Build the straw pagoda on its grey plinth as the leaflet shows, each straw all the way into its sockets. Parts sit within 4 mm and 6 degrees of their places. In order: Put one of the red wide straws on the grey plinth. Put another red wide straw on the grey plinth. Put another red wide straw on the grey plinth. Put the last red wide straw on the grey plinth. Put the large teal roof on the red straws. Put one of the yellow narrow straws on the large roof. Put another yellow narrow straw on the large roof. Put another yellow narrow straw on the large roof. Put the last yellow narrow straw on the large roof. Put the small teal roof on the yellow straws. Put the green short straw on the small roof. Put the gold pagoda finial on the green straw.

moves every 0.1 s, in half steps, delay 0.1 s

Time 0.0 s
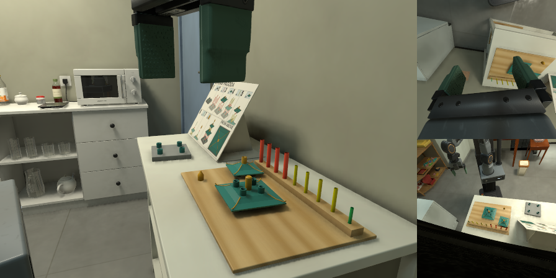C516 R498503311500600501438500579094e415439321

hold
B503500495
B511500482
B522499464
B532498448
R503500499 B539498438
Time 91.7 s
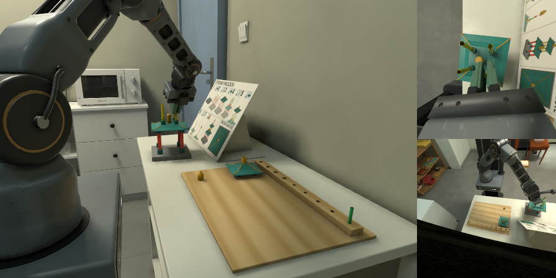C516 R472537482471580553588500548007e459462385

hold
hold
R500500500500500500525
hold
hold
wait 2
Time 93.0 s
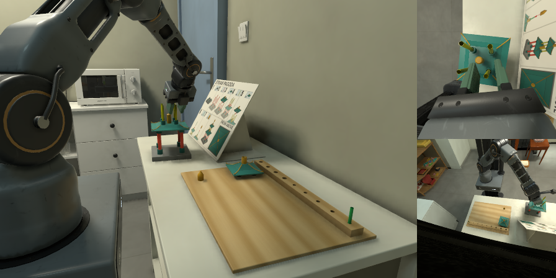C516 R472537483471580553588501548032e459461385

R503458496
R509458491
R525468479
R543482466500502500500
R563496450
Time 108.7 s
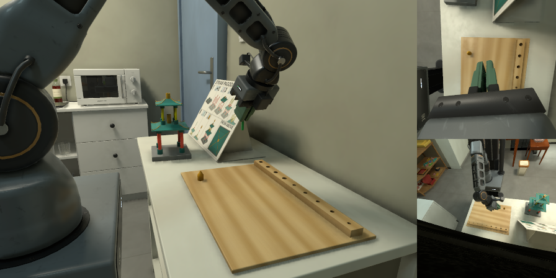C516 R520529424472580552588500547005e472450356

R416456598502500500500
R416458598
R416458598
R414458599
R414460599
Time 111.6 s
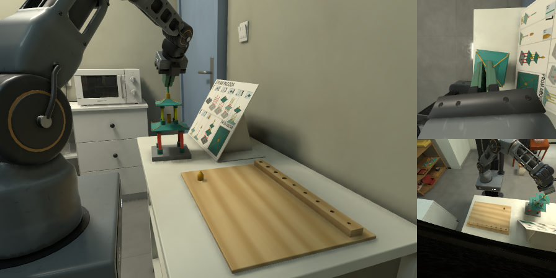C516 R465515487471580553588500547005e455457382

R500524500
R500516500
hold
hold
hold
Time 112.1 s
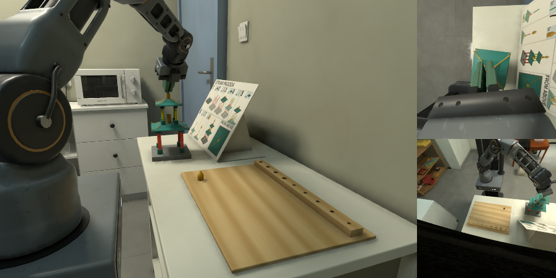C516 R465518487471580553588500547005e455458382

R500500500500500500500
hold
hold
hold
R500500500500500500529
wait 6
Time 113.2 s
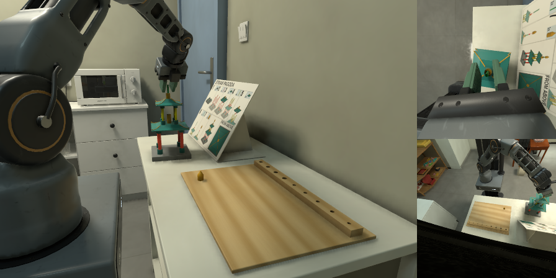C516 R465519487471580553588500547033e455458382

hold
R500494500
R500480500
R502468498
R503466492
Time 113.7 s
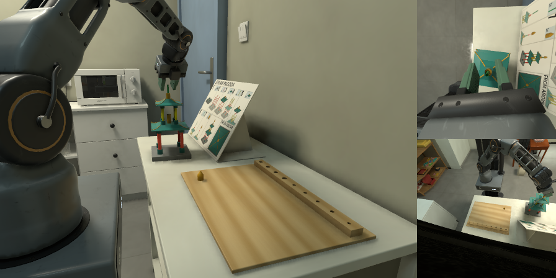C516 R465515487471580553588500548034e455457382

R508472487
R511486479
R519502466
R530520440
R542536417
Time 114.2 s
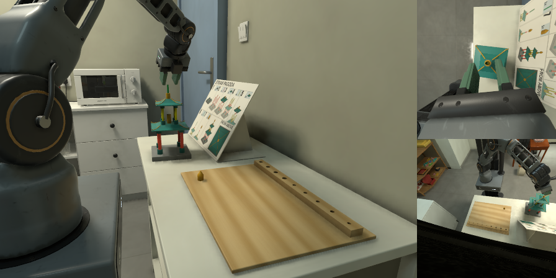C516 R469513479471580553588500547034e455453375

R545546409
R544554411
R544558415
R544560415
R542560417
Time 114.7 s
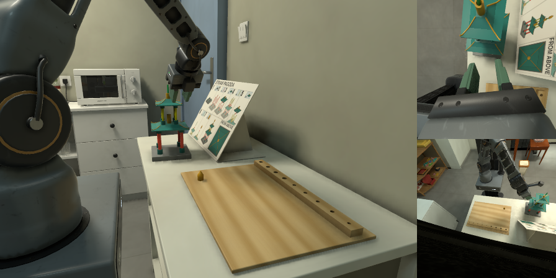C516 R481527456471579554588500547034e458448365

R542562417
R542564417
R541568419
R541570421
R539572423
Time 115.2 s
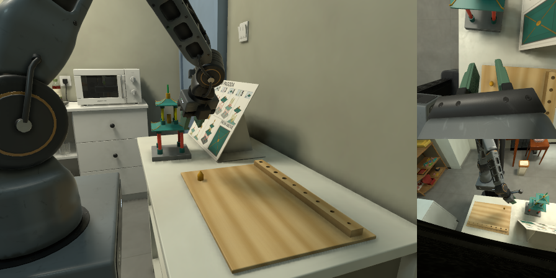C516 R492544434472579554588500547034e464448361

R536576426
R531574438
R520564458
R511548477
R505530491
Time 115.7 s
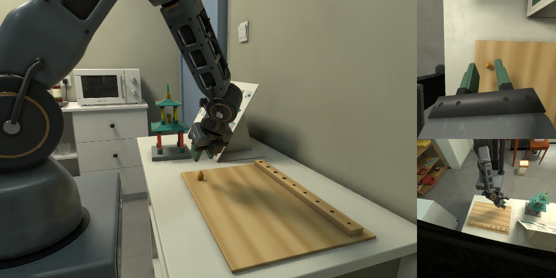C516 R498561421472579554588500547034e475453362

R503516496
hold
hold
hold
R495508507
R490520515
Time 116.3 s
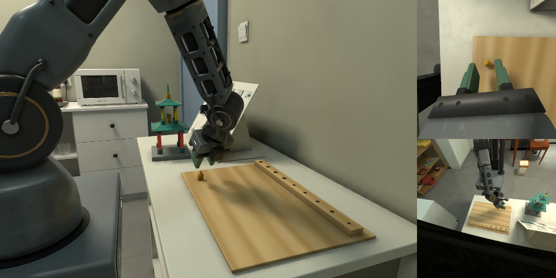C516 R498564421472580553588500547034e476455363

R487530520
R487534520
R490536513500498500500
R495534505
R500526500
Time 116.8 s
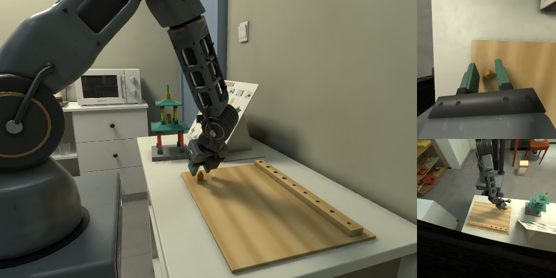C516 R496573425471580553588500548034e479460369

R500516500
hold
R500502500
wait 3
R500500500500500500466
hold
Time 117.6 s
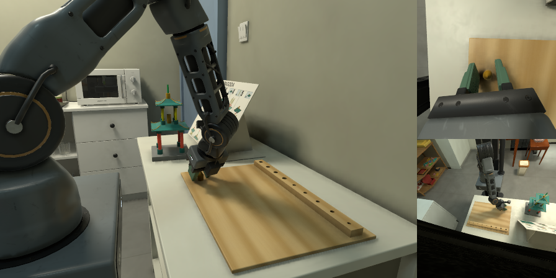C516 R496575425471580553588500548034e480462370

hold
hold
hold
hold
R500490500
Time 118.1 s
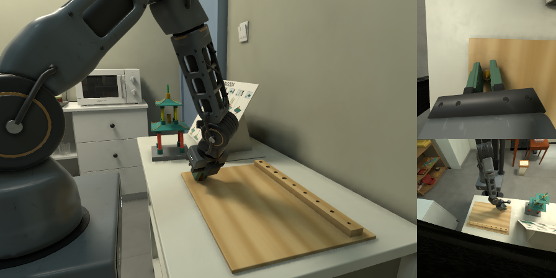C516 R496575425471580553588500548017e480462370

R500476502
R494456513
R486436528
R478424543
R475418553
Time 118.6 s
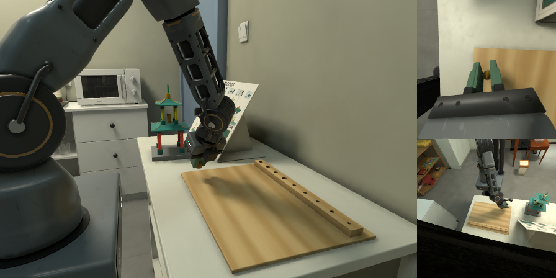C516 R493562430471580553588500548017e473455367

R472418561
R467420564
R467422566
R469422566
R466422568
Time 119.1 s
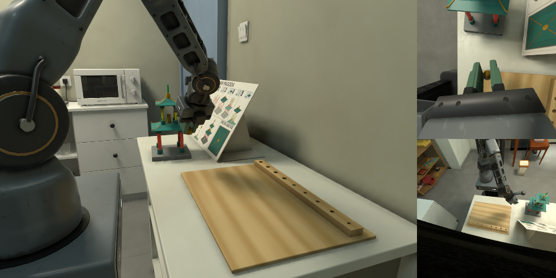C516 R485541447471580553588500548017e462449366

R464424570500502500500
R466426570
R466426570
R464428572
R464430574
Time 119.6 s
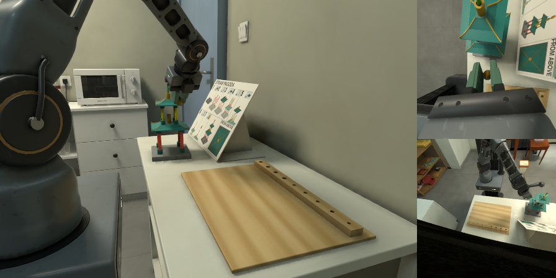C516 R476522465472580553588500547017e456449369

R463432576
R463436576
R464446572
R467462564
R478482545
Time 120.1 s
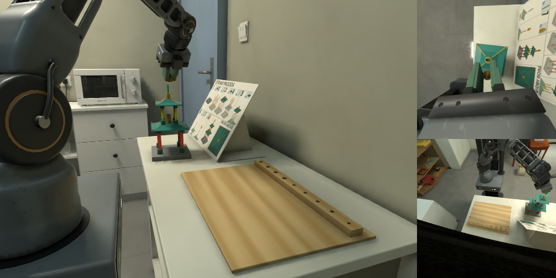C516 R467507484471580553588500547017e454455378

R488498527
R495508509
R498512502
R500510500
R502508500
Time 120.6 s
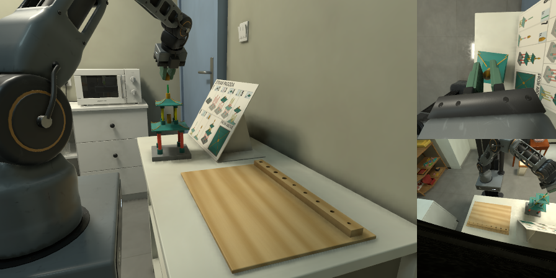C516 R465508487471580553588500548017e454457381

R502506500
hold
hold
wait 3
R498502498
R498506498
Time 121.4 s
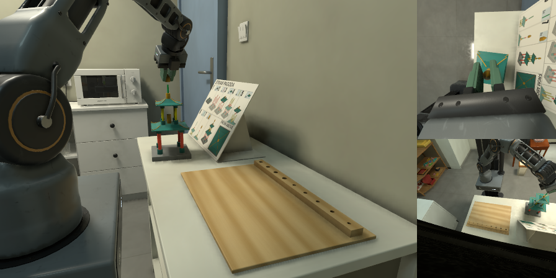C516 R465509487471580553588500547017e454457381

R500510498
R500514500
R500516500
R500514500
R500516498
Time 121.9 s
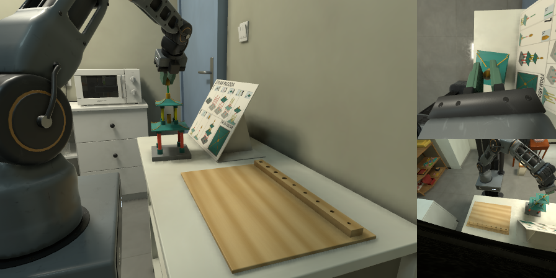C516 R465513487471580553588500547017e454457382

R500516498
R500510500
hold
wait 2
R500502500500500500539
hold
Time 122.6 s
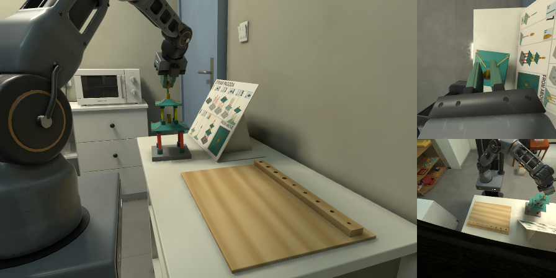C516 R465515487471580553588500547017e454457382

hold
hold
hold
hold
hold
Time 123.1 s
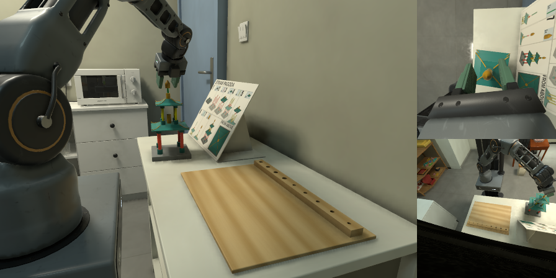C516 R465515487471580553588500547054e454457382

hold
R500496500
R500484500
R498468498
R495458489
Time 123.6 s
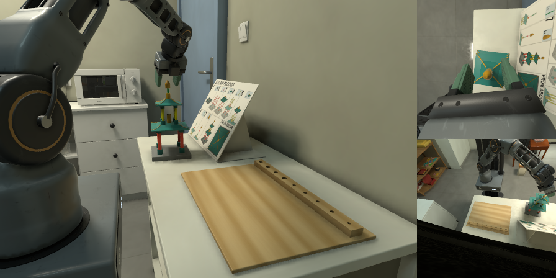C516 R465512487471580553588500547056e454457381

R491456479
R482458457
R470458437
R462464420
R459472416
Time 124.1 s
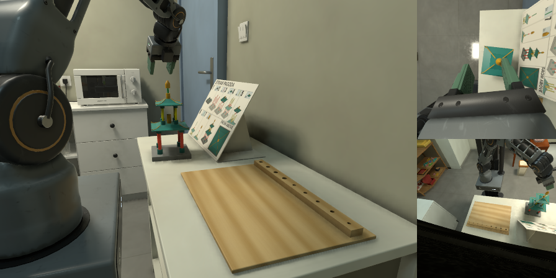C516 R459501474472580553588500547056e449447368

R462480422
R467484433
R475490448
R483494463
R491498481
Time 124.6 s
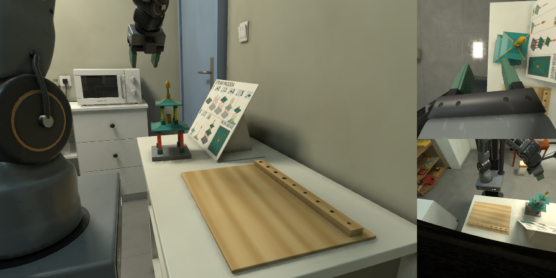C516 R451497459472580553588500547056e444441352

hold
hold
R502500500
hold
hold
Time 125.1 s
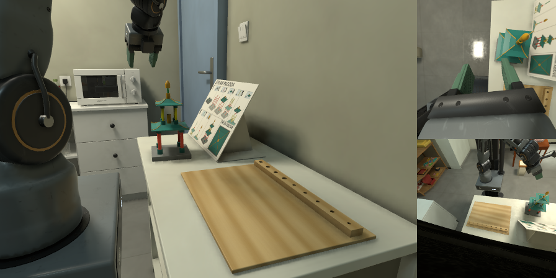C516 R451497458471580553588500547056e444441352

hold
hold
hold
hold
hold
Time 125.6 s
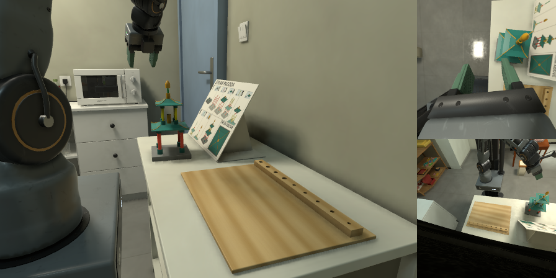C516 R451497458471580553588500547056e444441352

done
